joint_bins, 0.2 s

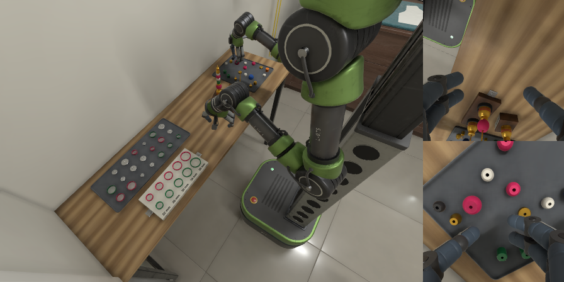R joints 9 10 95 -15 -68 -158, 578 -327 892, 0 0 -100, -86 51 1, 33, tips 0 -25 146, 12 25 147, -12 25 147. L joints -13 -25 135 -12 -69 -140, 376 144 936, 10 -25 -96, 93 37 0, 71, tips 0 45 145, 12 -43 146, -12 -43 147. Torso joints 683. Base. Camera 29 603 1629, 38 -42 -82, -82 -57 -8

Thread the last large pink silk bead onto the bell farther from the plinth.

134 133 115 129 136 130 67 128 128 128 128 128 128 128 128 128 128 128 128 128 128 128 145 128 128 128 128 128 128 128 128 128 128 128 128 128
